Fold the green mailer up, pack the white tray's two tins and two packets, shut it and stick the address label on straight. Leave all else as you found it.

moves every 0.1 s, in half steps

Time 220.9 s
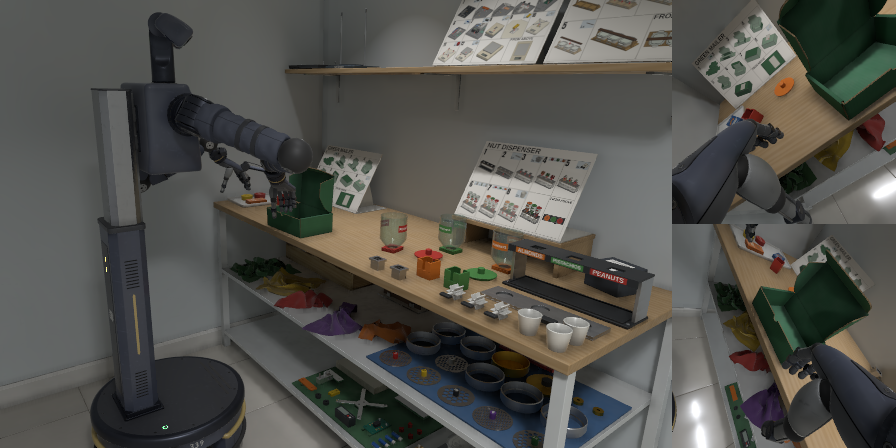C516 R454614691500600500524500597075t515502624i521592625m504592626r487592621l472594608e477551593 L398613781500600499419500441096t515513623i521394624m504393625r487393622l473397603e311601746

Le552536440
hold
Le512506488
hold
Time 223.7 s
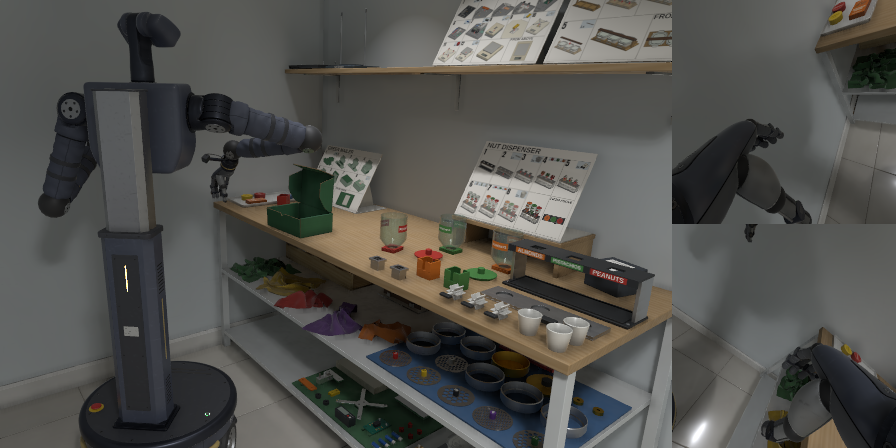C516 R388614746500600500439501579075t515502624i521592625m504592626r487592621l472594608e480552701 L283613759500600500495500400096t515513623i521394624m504393625r487393622l473397603e268606670

R503500499 B498500523
R503500499 B499500513
R503500499 L503500502 B501500502
B510500488
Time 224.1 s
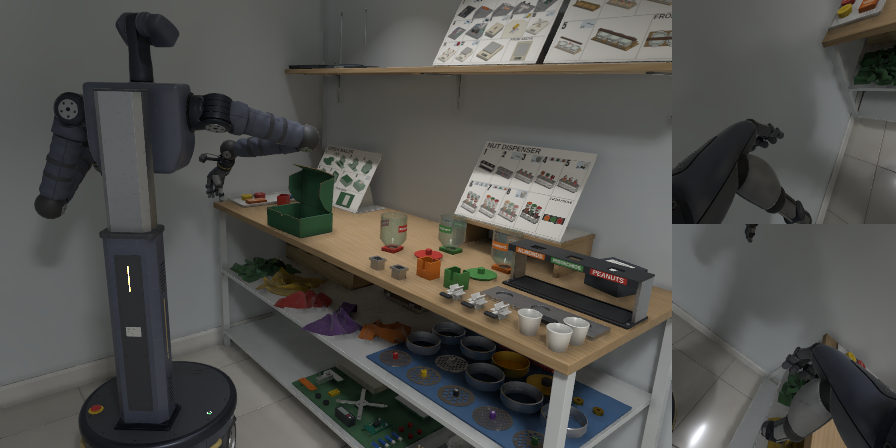C516 R386614747500600500437500577075t515502624i521592625m504592626r487592621l472594608e478551706 L280613757500600500498500400096t515513623i521394624m504393625r487393622l473397603e267606666

B523499471
B535498455
R504506509 L504504509 B544498445
R504504505 B551497438
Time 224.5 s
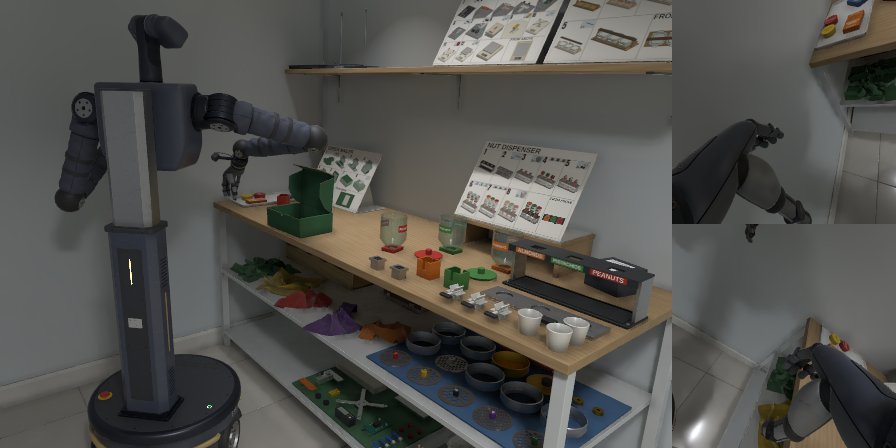C516 R401614758500600500448500586075t515502624i521592625m504592626r487592621l472594608e485551704 L298613783500600500484500401096t515513623i521394624m504393625r487393622l473397603e271606690

R503500499 L503500502 B555497433
B555496433
B551497438
B543498447
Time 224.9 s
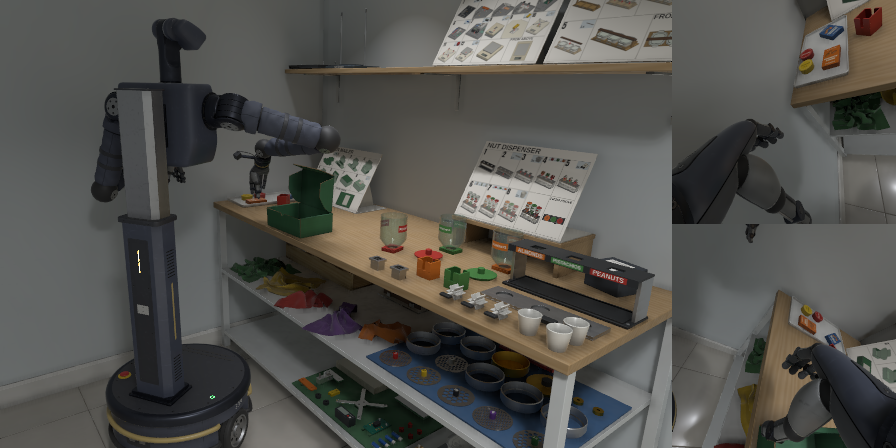C516 R424615769500600499467501594075t515502624i521592625m504592626r487592621l472594608e495551699 L329613814500600499464499407096t515513623i521394624m504393625r487393622l473397603e283606730

L498498496 B534498460
B522499473
L494496494 B509499490
R495498497 B501499493
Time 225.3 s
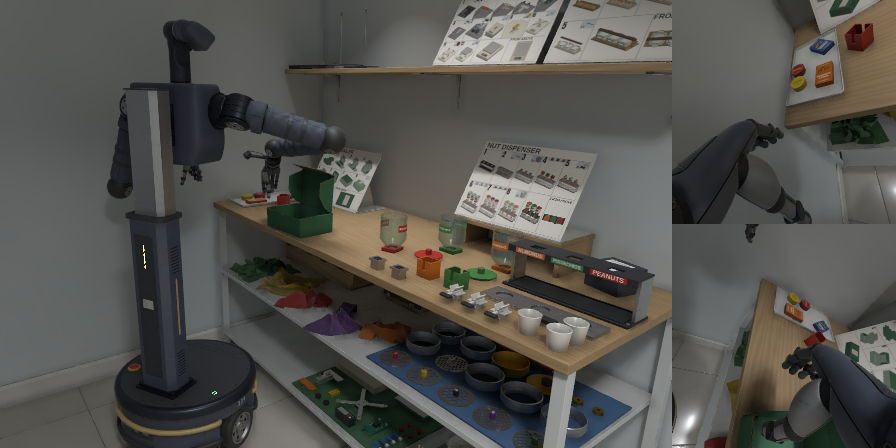C516 R432615772500600499473501596075t515502624i521592625m504592626r487592621l472594608e500551697 L340613823500600499458499409096t515512623i521394624m504393625r487393622l473397603e291606746

B499499484
B499499470
R504500500 B500499458
B500499449
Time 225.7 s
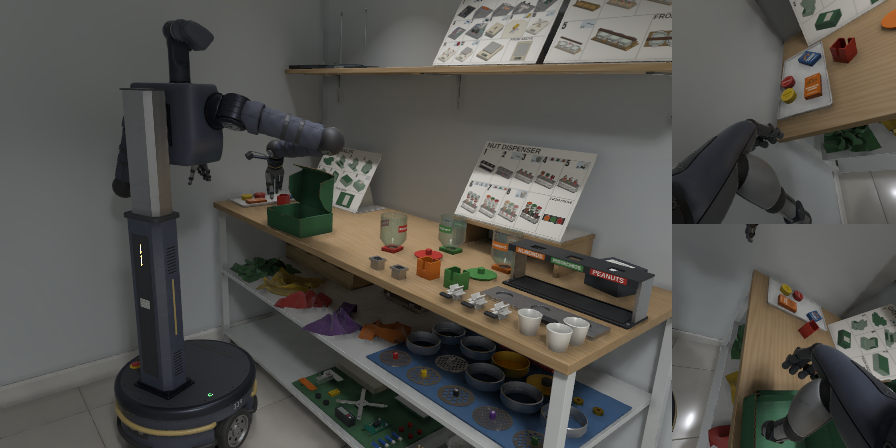C516 R439614764500600499483501599075t515502624i521592625m504592626r487592621l472594608e499551686 L352613825500600500449500414096t515512623i521394624m504393625r487393622l473397603e295606751

R503500499 L503500499 B500499441
B500499434
R499500497500502500500 B500499429
L503500499 B499499426
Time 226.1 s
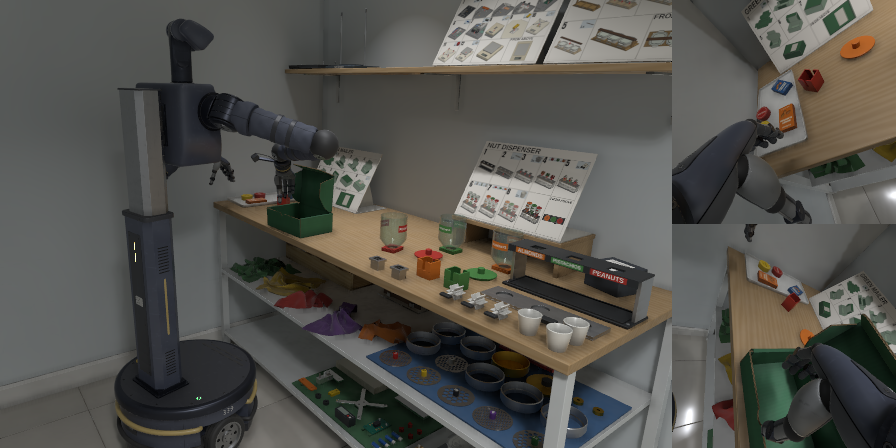C516 R451614747500600499504501600075t515502624i521592625m504592626r487592621l472594608e494551659 L379613824500600500433500426096t515512623i521394624m504393625r487393622l473397603e307606763

B499499424
B500499424
B500499426
B499499430
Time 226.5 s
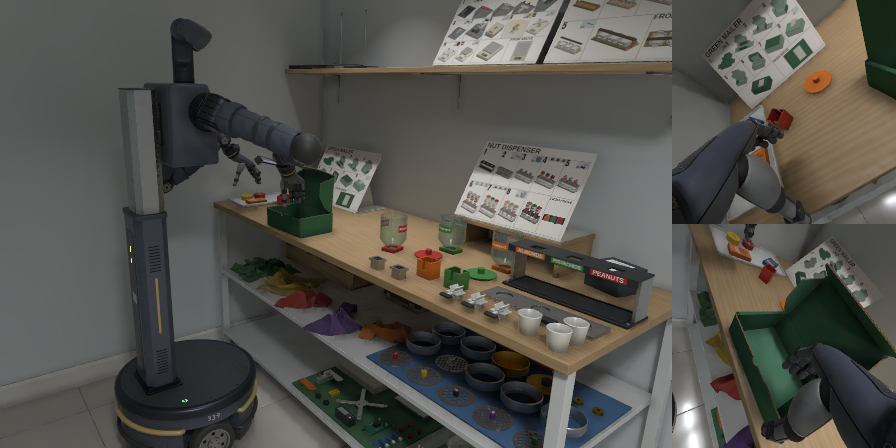C516 R460614725500600500527500596075t515502624i521592625m504592626r487592621l472594608e482551629 L408613817500600500417500444096t515512623i521394624m504393625r487393622l473397603e324606774

B499499436
L497498501 B500499444
B500499453
B499499463
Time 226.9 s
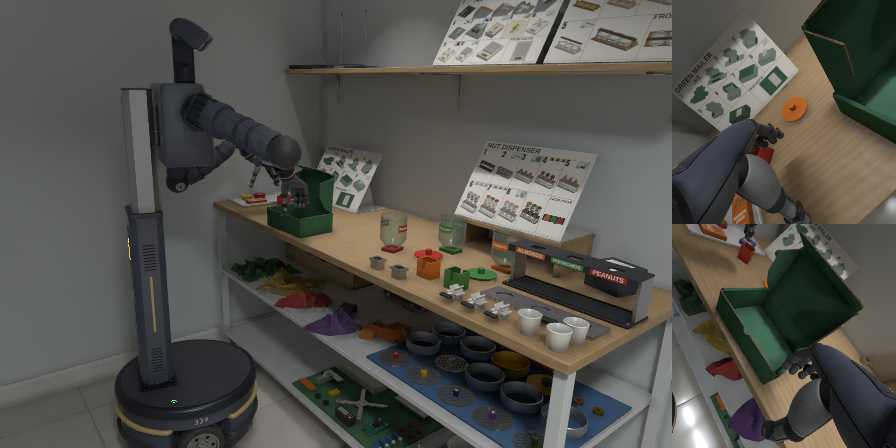C516 R463614708500600500543500590075t515502624i521592625m504592626r487592621l472594608e468551609 L426613808500600500409500458096t515512623i521394624m504393625r487393622l473397603e338606780

B499499474
R499498502 L497500501 B499499486
R498498503500498500500 L496500502
hold
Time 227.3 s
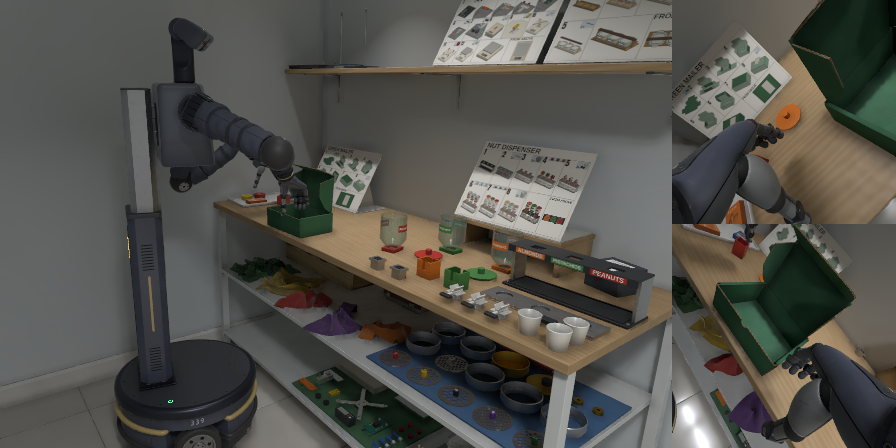C516 R463614705500600500545500589075t515502624i521592625m504592626r487592621l472594608e463551604 L430613805500600500408500461096t515512623i521394624m504393625r487393622l473397603e342606781

hold
hold
hold
R529502475502504504500t500493500i500506500m500507499r500507500l500505498 L482508538500498500500 B500500500
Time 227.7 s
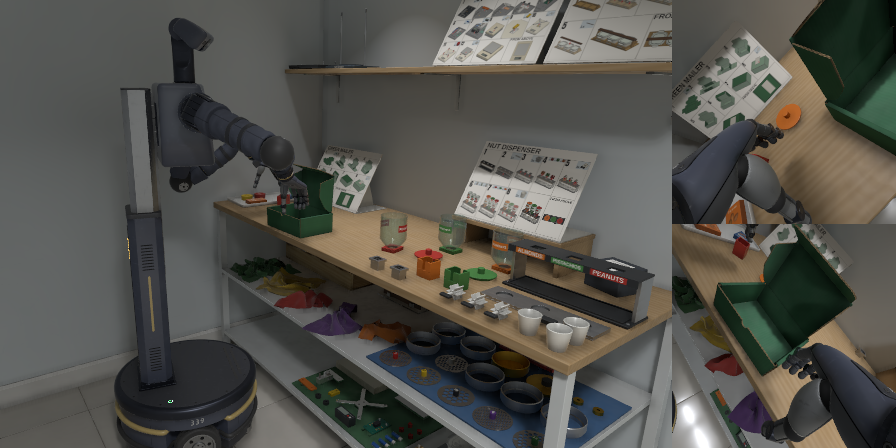C516 R464614704499600500545500589076t515502624i521593625m504592625r487592621l472594608e463551604 L429613806500600500408500461096t515513623i521394624m504393625r487393622l473397603e341606781

R558504451505508508500t500486499i500513499m500514500r501512500l500511495 L465514577500494500500
R569502443507508509500 L458516589500492500500
R569502443507508509500r500507500 L459518587500492500500
R568504441505508510500r500504500 L461518588500494500500
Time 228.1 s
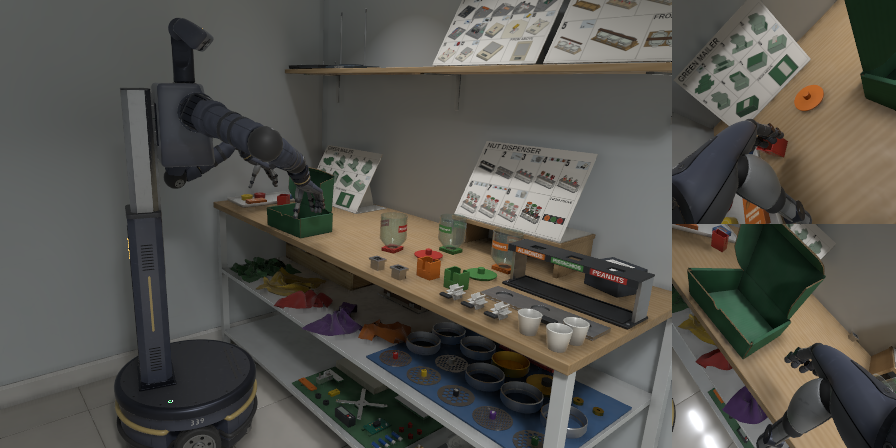C516 R479615692493600504551500586096t515488623i521605624m504606626r488605622l472602603e456544594 L420617826500600499410499456096t515513623i521394624m504393625r487393622l473397603e334603785

R566504444505508508500 L461518588502494501500
R555502456504508505500 L461518588502494501500
R537502469502506504500 L459516587501492498500e490488517
R519502484501502503500 L458516589501492498500e494490517
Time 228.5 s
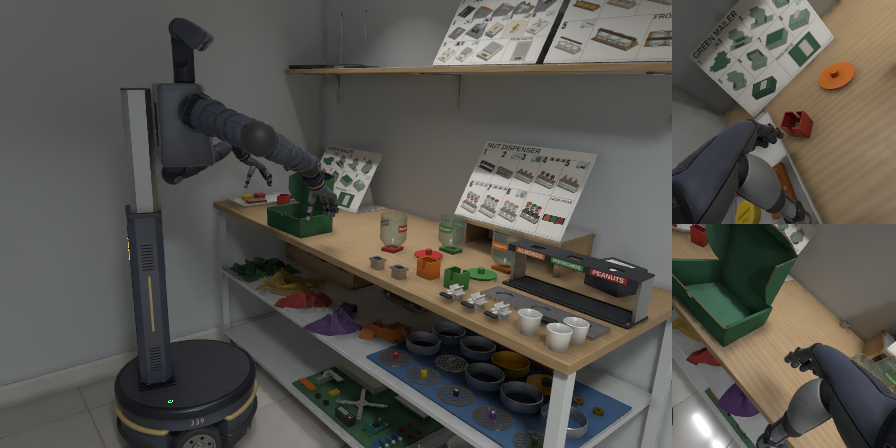C516 R489616683489599508555500584096t515488623i521606624m504606626r488607622l472603603e453540590 L412621845500600499412500452096t515513623i521394624m504393625r487393622l473397603e331600790

L460518586502494501500
L469514570502494501500
L479508550
L488504523
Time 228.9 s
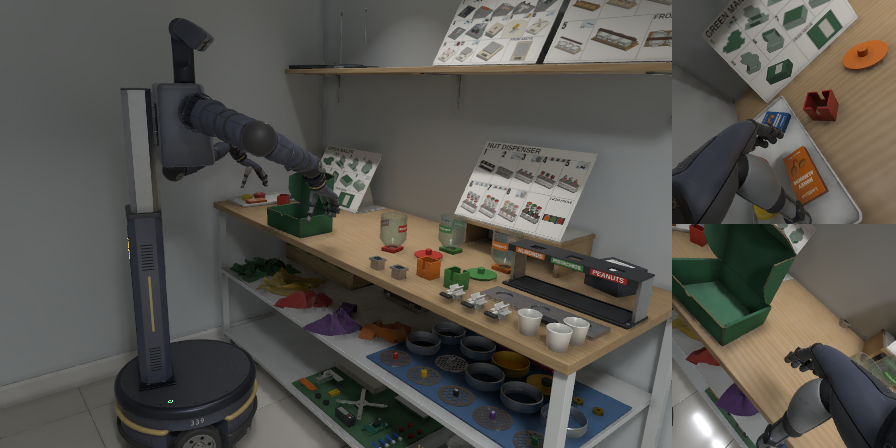C516 R489616683489599508555500584096t515488623i521606624m504606626r488607622l472603603e453540590 L405623859500600500414500449096t515513623i521394624m504393625r487393622l473397603e330597795

hold
hold
hold
L500500500
hold
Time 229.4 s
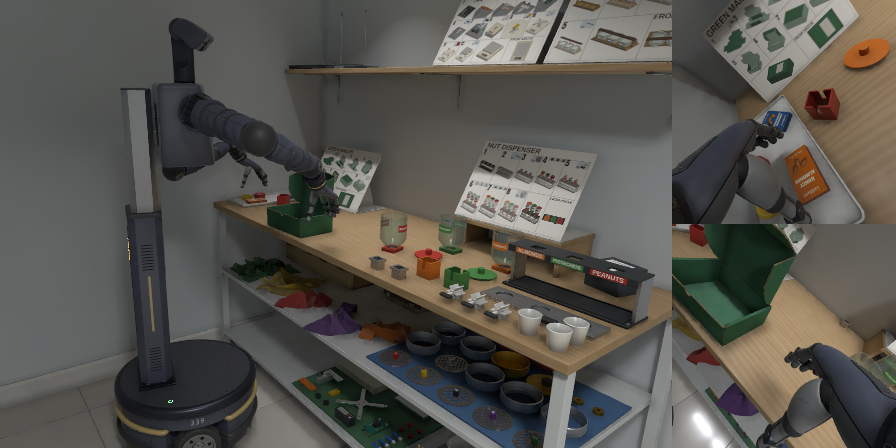C516 R489616683489599508555500584096t515488623i521606624m504606626r488607622l472603603e453540590 L405624859500600500414500449096t515513623i521394624m504393625r487393622l473397603e330597795

hold
L497498498
hold
hold
hold
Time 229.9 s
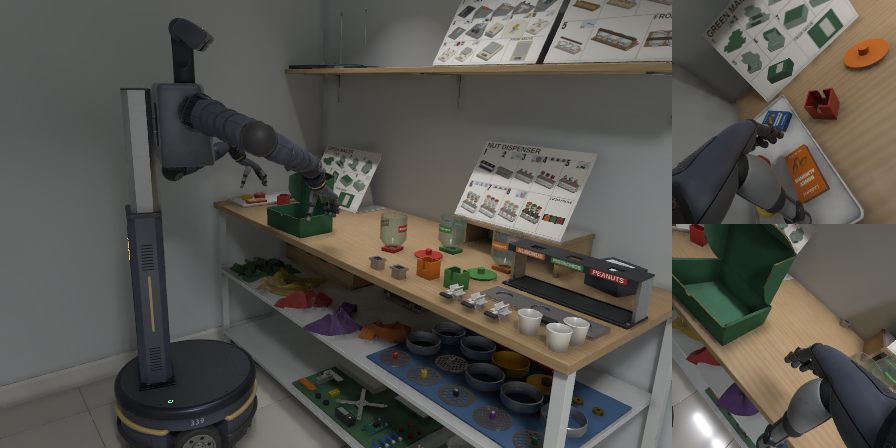C516 R489616683489599508555500584096t515488623i521606624m504606626r488607622l472603603e453540590 L405623859500600500414500449096t515513623i521394624m504393625r487393622l473397603e329597795

L510528506498498499500
L517556510498496499500
L514562508
L507554504
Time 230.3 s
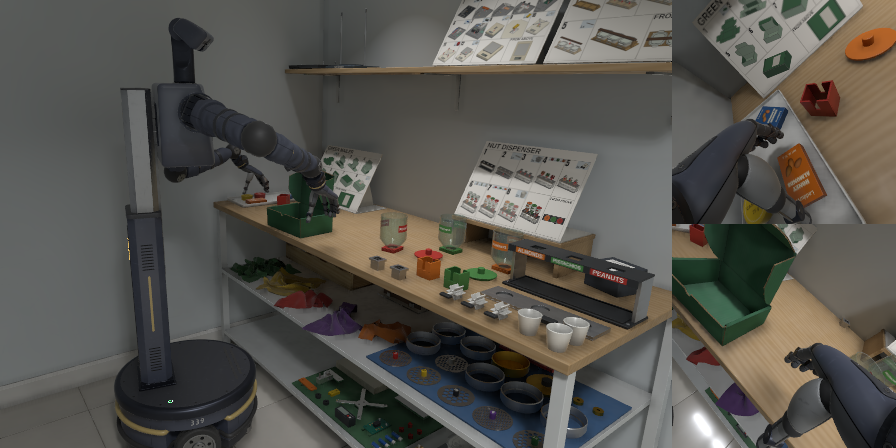C516 R489616683489599508555500584096t515488623i521606624m504606626r488607622l472603603e453540590 L407633861500600499415500447096t515513623i521394624m504393625r487393622l473397603e332599794

L503544502
L500536500
L500526500
L500520500
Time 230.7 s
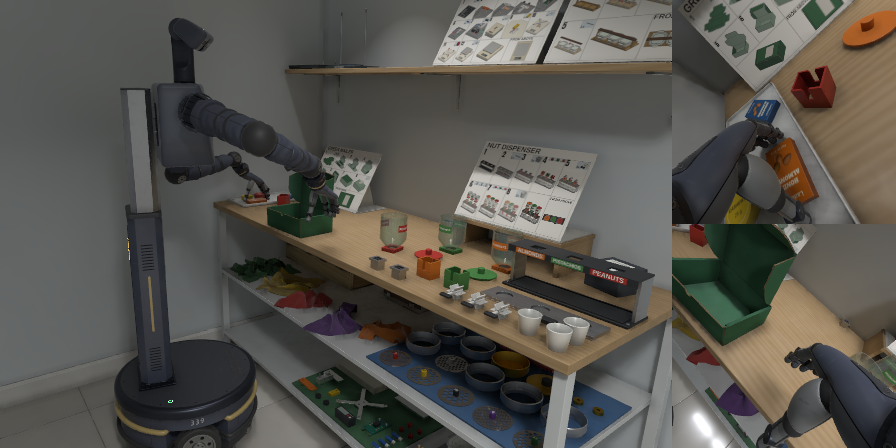C516 R489616683489599508555500584096t515488623i521606624m504606626r488607622l472603603e453540590 L408641861500600499415500447096t515513623i521394624m504393625r487393622l473397603e333600792

L500510500
hold
hold
Lt500492502i500509502m500509500r500508500l500507504
Lt500488502m500512500r500512500l500509504
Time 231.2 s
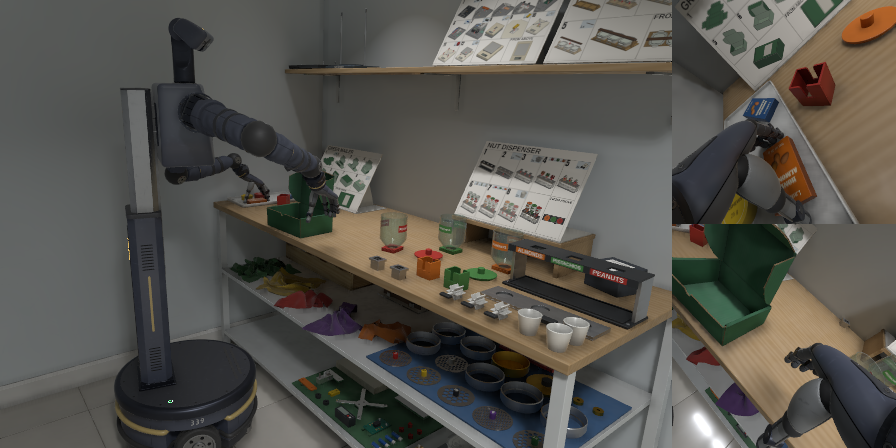C516 R489616683489599508555500584096t515488623i521606624m504606626r488607622l472603603e453540590 L408642861500600500415500447096t515511623i521396625m504395626r487395622l473399604e333600792

Lt500492501i500508501m500511500r500512500l500505502
Lt500498500i499500500m500505500r500505500l499502501
Lt500494501i500501500m500499500r500501500l499498499
Lt500485503i500505501m499500500r500501500
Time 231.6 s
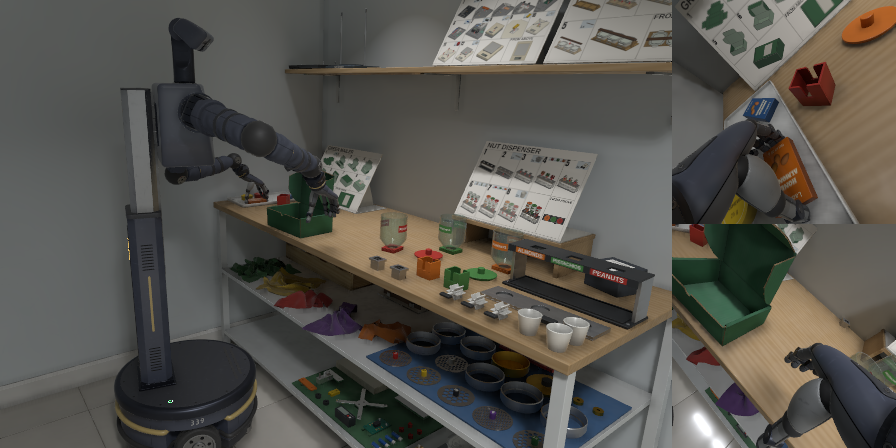C516 R489616683489599508555500584096t515488623i521606624m504606626r488607622l472603603e453540590 L408642861500600499415500447089t516506624i521402626m504403625r487404621l473407608e333600792

Lt499479503i500509502m500502500
Lt499482502m500505500r501503501
L500500500i500510501m501506500l499497499
hold
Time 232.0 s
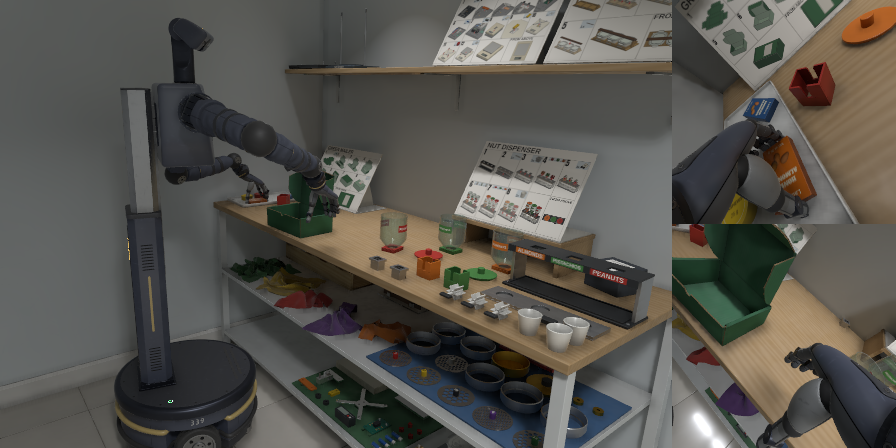C516 R489616683489599508555500584096t515488623i521606624m504606626r488607622l472603603e453540590 L408642861500600499415500447085t515503625i521402626m504402625r487402622l473409608e333600792

Lr500503500
hold
hold
L500454500
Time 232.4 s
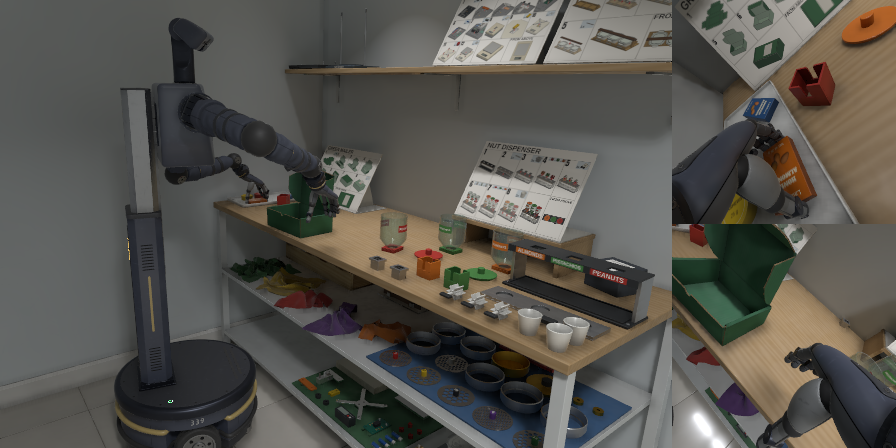C516 R489616683489599508555500584096t515488623i521606624m504606626r488607622l472603603e453540590 L408641861500600499415500447085t515503625i521403626m504403625r487403621l472406607e333600792

L501412494
L509408470500498500500e496494507
L517426445e502506489
R501500498 L524454421500498500500
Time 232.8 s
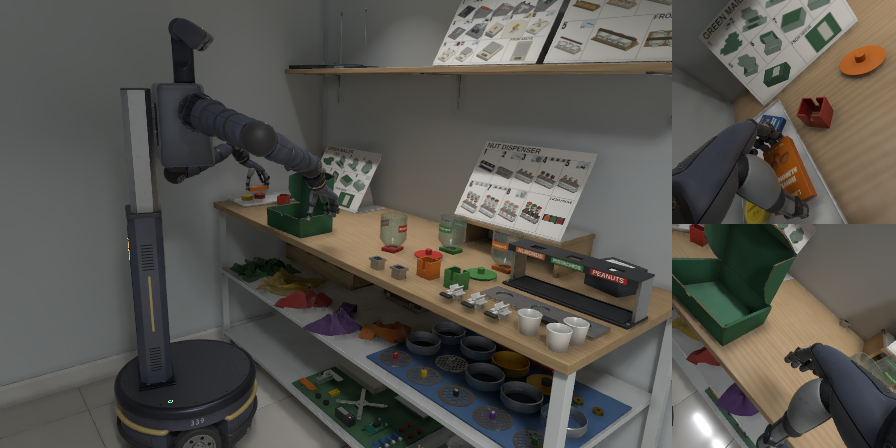C516 R489616683489599508555500584096t515488623i521606624m504606626r488607622l472603603e453540590 L410623853500600500416500446085t515503625i521403626m504403625r487403621l472406607e332599792

L529480405
L530490399499496502500
L530490399
L532490400498498499500
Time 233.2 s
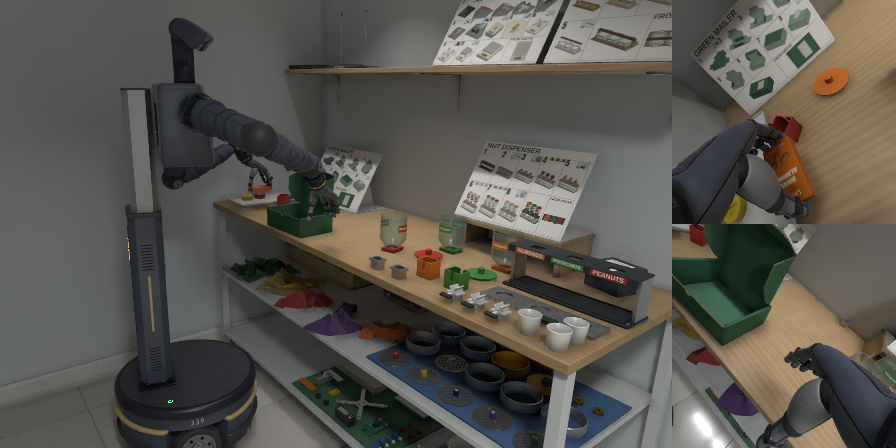C516 R489616683489599507555500584096t515488623i521606624m504606626r488607622l472603603e453540590 L417621830500600500417500444085t515503625i521403626m504403625r487403621l472406607e333604783

L532492400498496499500
L530492399
L530492399500498500500
L530494399500498500500
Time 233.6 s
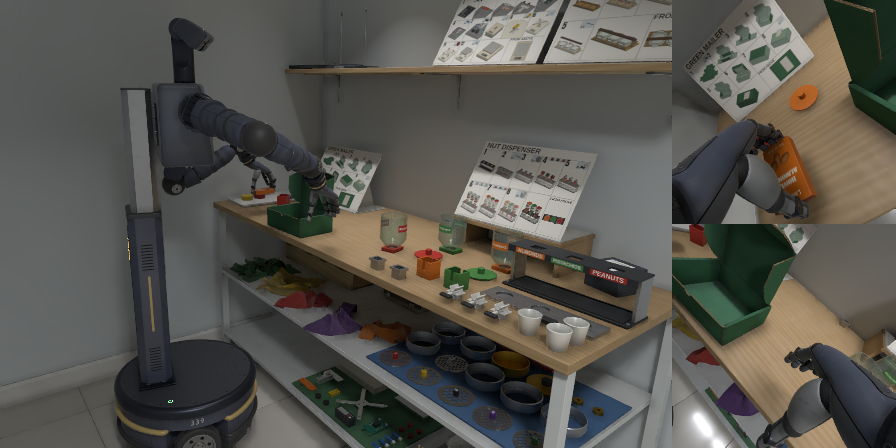C516 R489616683489599507555500584096t515488623i521606624m504606626r488607622l472603603e453540590 L424619808500600500418500442085t515503625i521403626m504403625r487403621l472406607e336608772

L528494398499496502500e516508470
L527496397499496502500e509502493
L526498399500496500500e510504499
L526500399e521506501
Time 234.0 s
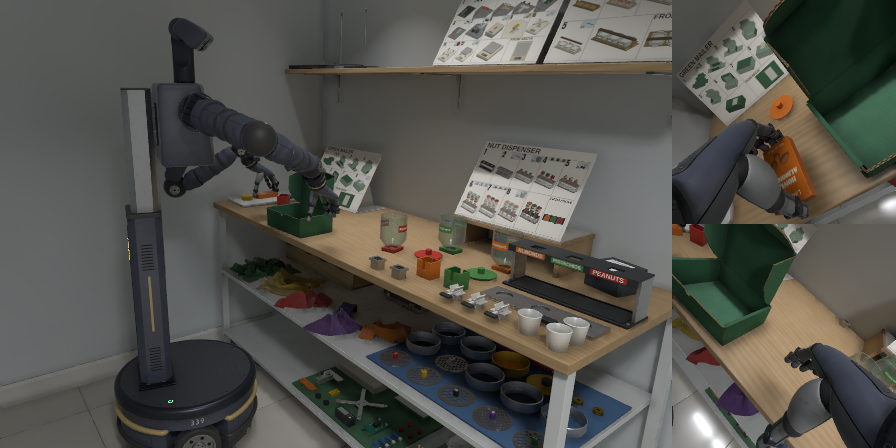C516 R489616683489599507555500584096t515488623i521606624m504606626r488607622l472603603e453540590 L430618785500600500421500439085t515503625i521403626m504403625r487403621l472406607e339609768

L530500399498498499500e534506502
L539500404497498501500e556506512
L550500409497498501500e572508504
L562502416500498500500e581508474
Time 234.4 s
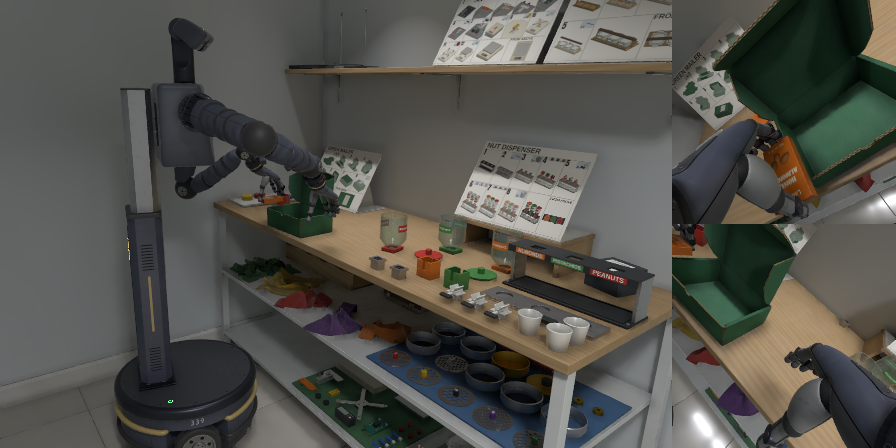C516 R489616683489599507555500584096t515488623i521606624m504606626r488607622l472603603e453540590 L439618764500600500422500438085t515503625i521403626m504403625r487403621l472406607e351610769

L571502424500498500500e583506452
L580502433e585500451
L587502445e586492458
L595504462498500499500e589484484
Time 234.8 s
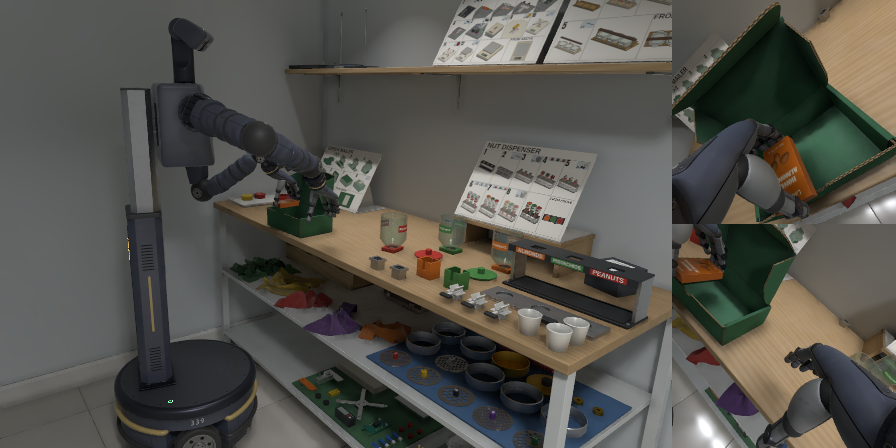C516 R489616683489599508555500584096t515488623i521606624m504606626r488607622l472603603e453540590 L458619750500600500422500437085t515503625i521403626m504403625r487403621l472406607e370610759

L596506476e594476519
L581506486e580474534
L558504493e558476528
L528500496e528486515
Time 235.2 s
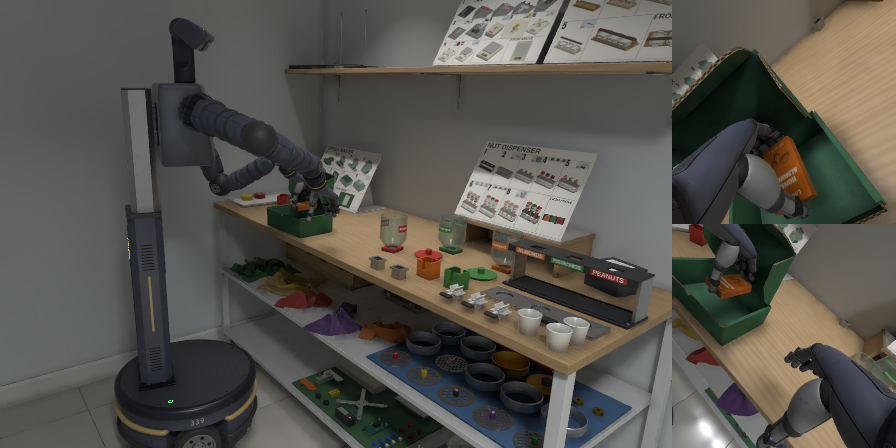C516 R490616683489599508555500584096t515488623i521606624m504606626r488607622l472603603e453540590 L474620747500600500422500437085t515503625i521403626m504403625r487403621l472406607e387605763

hold
L499500502
hold
L499506502
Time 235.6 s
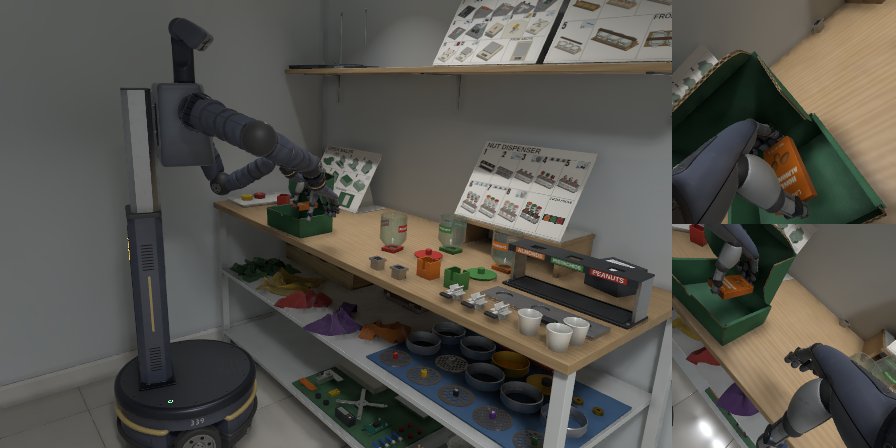C516 R489616683489599508555500584096t515488623i521606624m504606626r488607622l472603603e453540590 L474620747500600499422500437085t515503625i521403626m504403625r487403621l472406607e388605764

L497534501
L495564501502498501500
L495570501
L497562501t500484501i499509501r501504501
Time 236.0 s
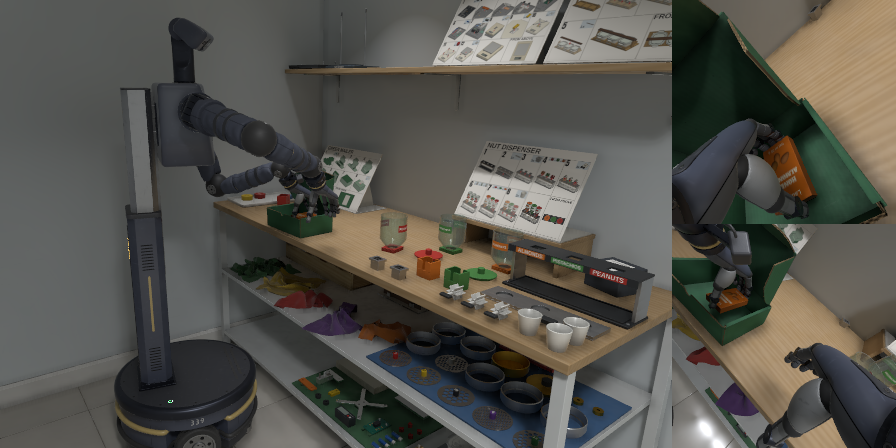C516 R489616683489599508555500584096t515488623i521606624m504606626r488607622l472603603e453540590 L473633747500600500423500436085t515503625i521403626m504403625r487403621l472406607e384606764

L500552500
L500542500
L498530499
L500522500t500488501i499506501m500504500r500502500
